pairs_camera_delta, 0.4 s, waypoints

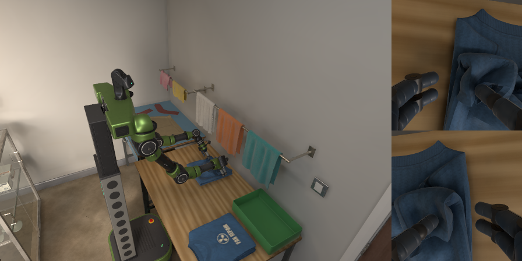R 207 334 1875, 25 67 70, 50 53 -69, 45, tips 0 -32 146, 12 30 147, -12 30 147. L 97 225 2043, 31 74 60, 46 43 -78, 44, tips 0 31 145, 12 -30 147, -12 -30 147. Base. Camera 1349, 3 -84 -54

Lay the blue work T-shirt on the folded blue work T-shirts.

R: position x=-34 y=-15 z=-26 rotation rx=+2.3 ry=+2.2 rz=-3.3 grip=+1 thumb thumb_x=+0 thumb_y=+0 thumb_z=+0 index index_x=+0 index_y=+0 index_z=+0 middle middle_x=+0 middle_y=+0 middle_z=+0 | L: position x=-29 y=-11 z=-33 rotation rx=+2.0 ry=+2.1 rz=-3.1 grip=+1 thumb thumb_x=+0 thumb_y=+0 thumb_z=+0 index index_x=+0 index_y=+0 index_z=+0 middle middle_x=+0 middle_y=+0 middle_z=+0 | base forward=+0 left=+0 turn_left=+0.0
